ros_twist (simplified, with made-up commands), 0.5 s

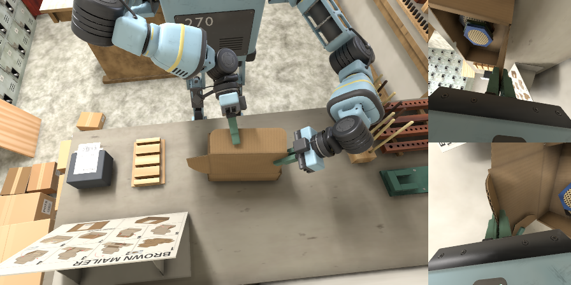R 523 23 245, 86 11 -50, -50 4 -86, 2. L 563 146 174, -6 -70 -71, 100 -10 1, 6. Base. Camera 838 -39 840, -47 0 -89, 8 100 -4

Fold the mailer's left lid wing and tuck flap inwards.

right_twist: {linear: {x: -0.010, y: 0.003, z: -0.028}, angular: {x: -0.07, y: -0.84, z: 0.00}}
right_gripper: {position: 0.042}
left_twist: {linear: {x: 0.000, y: 0.000, z: 0.000}, angular: {x: 0.00, y: 0.00, z: 0.00}}
left_gripper: {position: 0.000}
cmd_vel: {linear: {x: 0.000, y: 0.000}, angular: {z: 0.000}}
